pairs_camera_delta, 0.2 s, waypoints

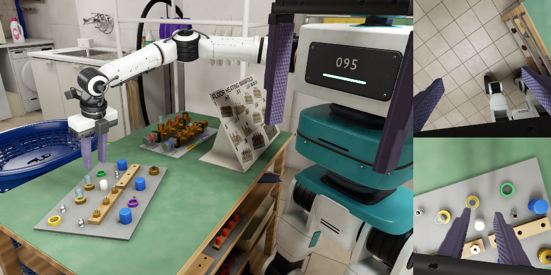R -340 73 878, -18 84 51, 57 -34 75, 38. L 124 -5 313, -1 91 40, -55 -34 76, 128. Base. Camera 1328, 1 -91 -41

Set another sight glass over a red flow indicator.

R: position x=-13 y=+18 z=-28 rotation rx=+0.2 ry=-9.1 rz=-2.8 | L: position x=+0 y=+0 z=+0 rotation rx=+0.1 ry=+0.0 rz=+0.0 | base forward=+0 left=+0 turn_left=+0.0
